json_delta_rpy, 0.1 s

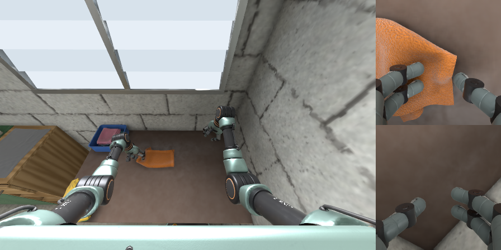R 578 -136 208, 10 17 -98, 70 69 19, 29, tips 0 -24 146, 12 23 147, -12 23 147. L 521 346 30, 0 -14 -99, 0 99 -14, 34, tips 0 27 146, 12 -25 147, -12 -25 146. Base. Head 0 50. Camera 132 1 858, 64 0 -77, 0 -100 0

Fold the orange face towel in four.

{"left": {"position": {"x": 0.0, "y": 1.6, "z": 0.1}, "grip": 0.26}}
